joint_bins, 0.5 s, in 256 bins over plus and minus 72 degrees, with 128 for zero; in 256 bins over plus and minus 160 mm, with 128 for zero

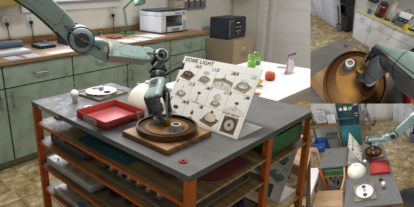R joints 0 36 43 -37 -98 147, 649 -155 88, 22 -26 -94, -76 -65 0, 22, tips 19 28 149, 20 84 150, 8 52 90, -13 48 80. Torso joints 836. Base. Camera 147 -1456 606, 32 90 -31, 94 -34 -1

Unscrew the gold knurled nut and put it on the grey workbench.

128 128 129 128 128 128 26 128 131 128 129 121 128 128 128 128 128 128 128 128 128 128 128
